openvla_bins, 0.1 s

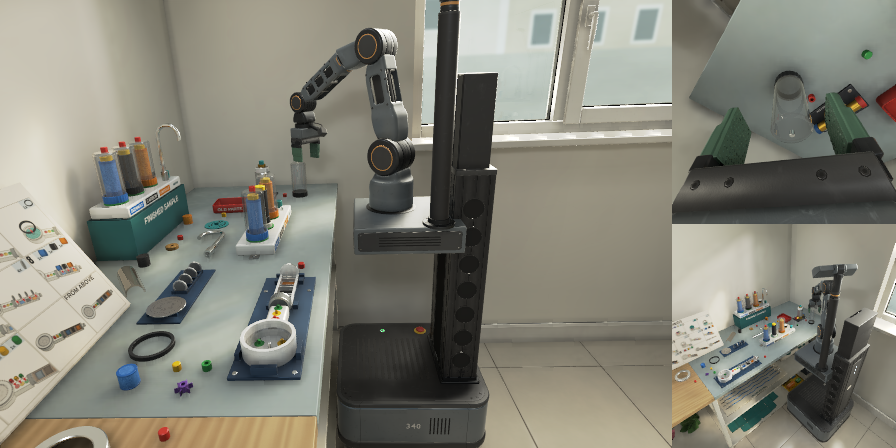R -107 -246 1464, 4 94 34, -63 29 -72, 79. Base. Camera 427, -4 -94 -35

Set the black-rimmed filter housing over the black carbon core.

124 132 133 128 128 128 214 128 128 128
